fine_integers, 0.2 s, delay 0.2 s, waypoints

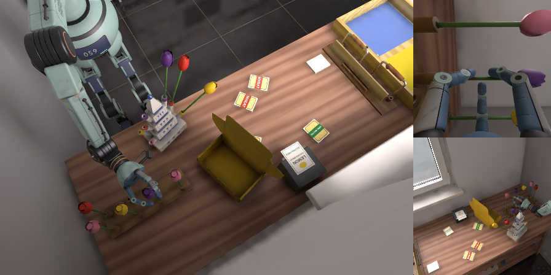R 770 -54 133, 95 30 0, 15 -48 86, 28, tips 0 -22 146, 19 11 147, -18 10 146. Base. Camera 984 46 1007, -32 16 -93, 52 86 -3
76964,-5423,13283,14971,11979,17982,2753,0,-2229,14625,1923,1102,14662,-1817,1019,14646,0,0,0

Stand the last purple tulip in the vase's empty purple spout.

76959,-5437,13278,14970,11980,17980,2386,0,-2254,14630,1894,1093,14651,-1255,766,14652,74,26,-2
